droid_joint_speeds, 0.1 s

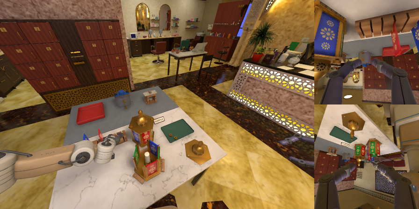R joints 27 114 -80 85 4 75 -39, 221 -543 378, 38 73 -57, -88 47 0, 50, tips 0 -34 146, 0 33 146. L joints 61 29 -100 94 -12 -70 24, 527 187 202, 79 9 -60, -12 99 0, 22, tips 0 20 146, 0 -19 147. Torso joints 685. Base. Camera 99 -16 766, 77 -12 -63, -15 -99 0

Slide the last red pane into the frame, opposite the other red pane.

[0.00, 0.00, 0.00, -0.01, 0.00, 0.01, 0.00, 0.60, 0.000, 0.000, 0.000, 0.000, 0.000, 0.000, -0.01, 0.25, 0.22, -0.50, -0.04, 0.47, -0.04, 0.82, 0.000, 0.000, 0.000, 0.000, 0.000, 0.000, 0.000, 0.000, 0.000, 0.00]
